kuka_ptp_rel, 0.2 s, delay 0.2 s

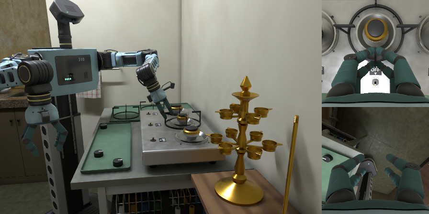R joints 79 49 -68 66 -103 99 -59, 570 -377 1017, 0 -1 -100, -27 -96 1, 45, tips 18 -31 131, 19 31 131, -19 31 131, -19 -31 131. L joints 94 28 -101 85 -111 88 14, 584 180 993, 30 33 -90, 72 -69 -2, 0, tips 19 7 131, 19 -7 131, -19 -6 130, -19 7 130. Torso joints 736. Base. Camera 1251 -649 1302, -63 74 -25, 76 65 -2

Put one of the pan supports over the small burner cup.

R: PTP_REL {A1 -1.32, A2 1.04, A3 0.08, A4 7.84, A5 0.55, A6 -0.29, A7 3.03}
R: GRIP(20.4)
R: SET_thumb({thumb_x 0.0, thumb_y 0.1, thumb_z 0.1})
R: SET_index({index_x 0.0, index_y -1.0, index_z 0.0})
R: SET_middle({middle_x 0.0, middle_y -1.0, middle_z 0.1})
L: PTP_REL {A1 0.76, A2 0.01, A3 0.48, A4 0.73, A5 0.58, A6 1.04, A7 0.24}
L: GRIP(2.7)
L: SET_thumb({thumb_x 0.4, thumb_y 8.6, thumb_z 2.7})
L: SET_index({index_x 0.0, index_y -11.5, index_z 4.6})
L: SET_middle({middle_x 0.0, middle_y -11.4, middle_z 4.2})
L: SET_ring({ring_x 0.0, ring_y 10.7, ring_z 4.1})
